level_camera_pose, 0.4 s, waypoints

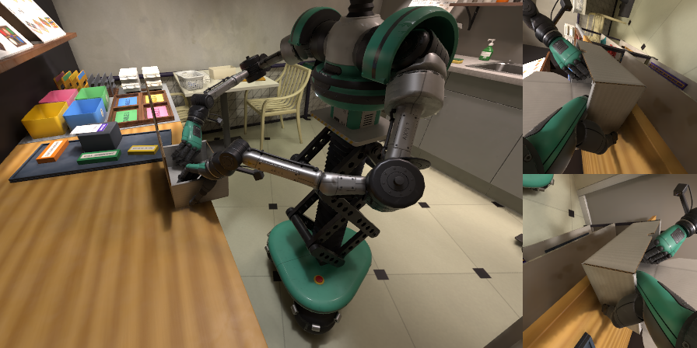R -286 447 741, -68 71 -16, 44 23 -87, 3, tips 16 39 123, 20 58 124, 5 56 124, -12 53 120, -28 58 109. L -195 448 525, -53 79 -30, 42 -6 -90, 10, tips 14 -37 124, 20 -62 125, 4 -61 126, -13 -61 122, -28 -61 110. Base. Camera 1291, 0 57 82, 100 0 0
R428612435432571484544523413003t500500500i500500500m500500500r500500500l500500500 L451612381447579470542494410010t500500500i500500500m500500500r500500500l500500500 B500500500

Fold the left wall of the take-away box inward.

R428612435431571486543524413000t497530485i500482492m501496498r501496499l500501500 L450612380446573459541480411000t505469484i500517493m501510495r501506498l500501500
